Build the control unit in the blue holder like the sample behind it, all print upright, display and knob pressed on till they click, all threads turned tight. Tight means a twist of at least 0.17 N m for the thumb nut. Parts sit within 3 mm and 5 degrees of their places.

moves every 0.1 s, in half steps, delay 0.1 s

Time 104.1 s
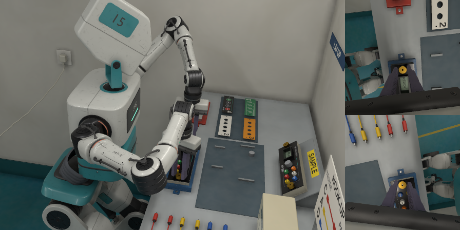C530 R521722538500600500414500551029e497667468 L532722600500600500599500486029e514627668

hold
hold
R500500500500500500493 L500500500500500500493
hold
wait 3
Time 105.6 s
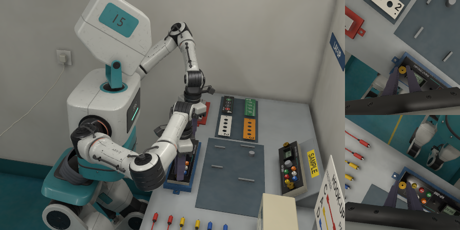C530 R521723537500600500489500599023e495663467 L532722600500600500548500412023e519635672

R500500500500618500500 L500500500498618500500
R500500500500618500500e492478501 L500500500498618500500e514528510
R500500500500616500500 L500500500500616500500
R500500500500616500500 L500500500500616500500
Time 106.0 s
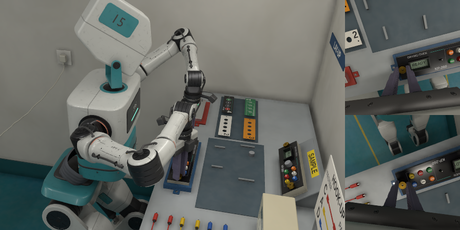C530 R521723537500600500571500570023e494659467 L532722600500600500461500408023e523642674

R500500500500618500500e492480501 L500500500500618500500e511524502
R500498500500618500500 L500500500500618500500
R500498500500618500500 L500500500500618500500e511522502
R500498500500618500500 L500500500500618500500
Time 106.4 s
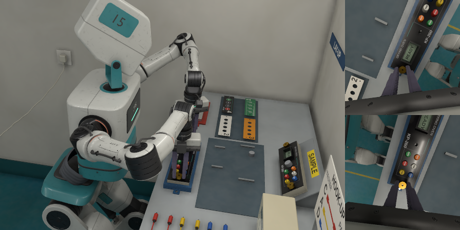C530 R520723537499600500599501489023e492655468 L532722600500600500404500472023e526648675

R500498500500618498500 L500500500500618500500e508520501
R500498500500618500500 L500500500500618500500
R500498500500618500500e491474508 L500500500500618500500
R500498500500618500500 L500500500500618500500
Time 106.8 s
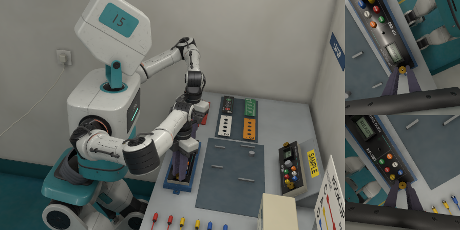C530 R521723537500600500553500415023e491651468 L532722600500600500418500558023e528653675

R500498500500618500500 L500500500500618500500e506516499
R500498500500618500500 L500500500500618500500
R500498500500618500500e492472510 L500500500500618500500
R500498500500618500500 L500500500500616500500
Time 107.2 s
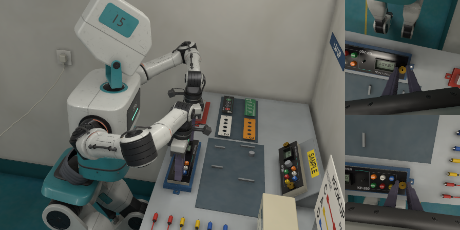C530 R521723537500600500467500406023e489646470 L532722600500600500495500600023e529657675

R500498500500618500500 L500500500500616500500e506516497
R500498500500616500500 L500500500500618502500
R500498500500616500500e489468516 L500500500500618502500
R500498500500592500500 L500500500500592500500
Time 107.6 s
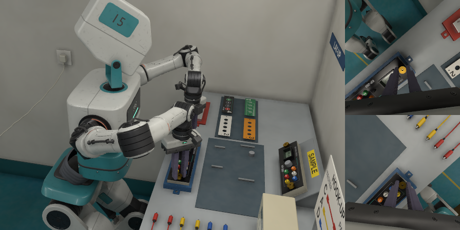C530 R521723537500600500406500467023e487640472 L532722600500600501574500567023e531662675

R500498500500544500500 L500500500498544500500
hold
L500500500500500500500
hold
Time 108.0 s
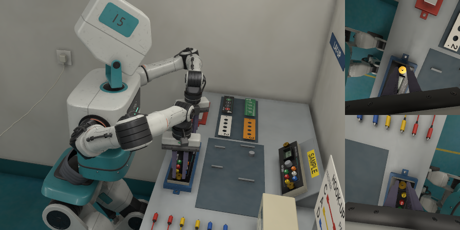C530 R521723537500600500400500508023e486637473 L532722600500600500595500531023e531664675

hold
hold
R500496500
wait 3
R500496500500500500510 L500498500500500500506
R500496500500494500506 L500498500500492500500
R500496500500454500500 L500498500500454500500e496486501
R500496500500412500500 L500498500500412500500
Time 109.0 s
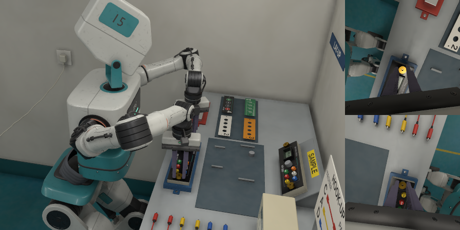C530 R521722537500600500400500506023e486637473 L532722600500600500594500533023e532664675

R500500500500394500500 L500498500500394500500
R500502500500390500500 L500500500500392500500e494480499
R500500500498390500500 L500500500502392500500
R500500500500392500500e507518495 L500500500500390500500
